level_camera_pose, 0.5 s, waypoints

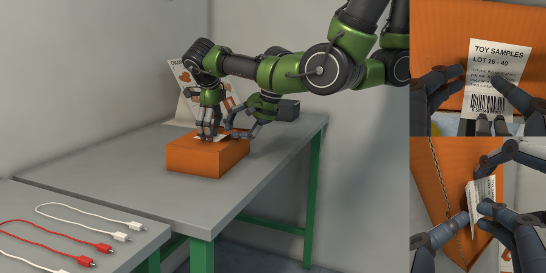R 74 279 1047, -70 61 38, -54 -79 29, 8, tips 0 -19 144, 12 7 144, -12 6 145. L 16 295 1052, -2 100 1, 43 0 90, 35, tips 0 26 145, 12 -27 146, -12 -26 146. Base. Camera 387, 0 28 96, 100 1 0
R518570512430561538446421529008t500500500i500500500m500500500 L504574513498600501543500590035t500500500i500500500m500500500 B500500500

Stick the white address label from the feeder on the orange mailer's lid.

R518570512431561538446421529007t500501499 L504576513499600500543501590039t500503502i500501501m500499500
